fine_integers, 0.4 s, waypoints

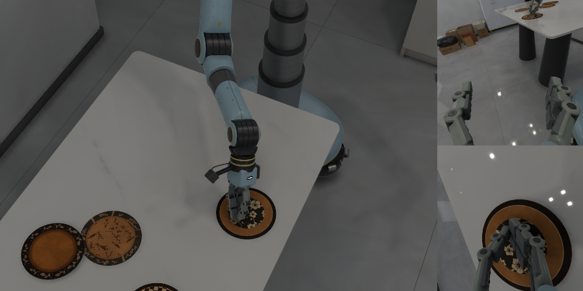R 628 -396 18, 50 -20 -84, -85 -29 -44, 0. L 444 344 65, 46 -84 -30, -89 -42 -20, 104. Camera 1441 -750 1521, -56 20 -80, 33 94 1
62764,-39641,1813,-22668,17669,-8158,0,44401,34410,6490,17638,-13118,14739,10400

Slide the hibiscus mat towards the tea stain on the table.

60861,-34122,1013,-23091,17195,-7689,0,44446,34362,6538,17646,-13118,14731,10400
